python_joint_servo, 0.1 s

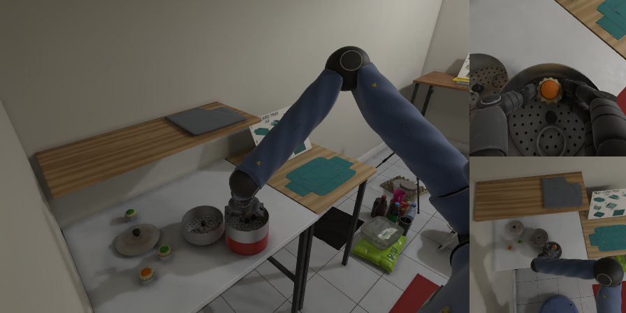R joints 131 5 -134 111 -70 6 -38, 775 -108 104, 36 -43 -83, -76 -65 1, 42, tips 0 -32 176, 15 32 178, -15 32 178. Torso joints 522. Base. Camera 198 529 851, 61 -62 -49, -73 -68 -3
arm.servo_j([2.286, 0.087, -2.346, 1.938, -1.217, 0.110, -0.666])
arm.gripper.move(0.042)
arm.move_thumb(0.000, -0.032, 0.176)
arm.move_index(0.015, 0.032, 0.178)
arm.move_middle(-0.015, 0.032, 0.178)
torso.move(0.522)
base.move(0.000, 0.000, 0.000)

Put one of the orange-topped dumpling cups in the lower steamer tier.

arm.servo_j([2.285, 0.087, -2.346, 1.938, -1.216, 0.109, -0.665])
arm.gripper.move(0.028)
arm.move_thumb(0.000, -0.033, 0.176)
arm.move_index(0.015, 0.031, 0.178)
arm.move_middle(-0.015, 0.031, 0.178)
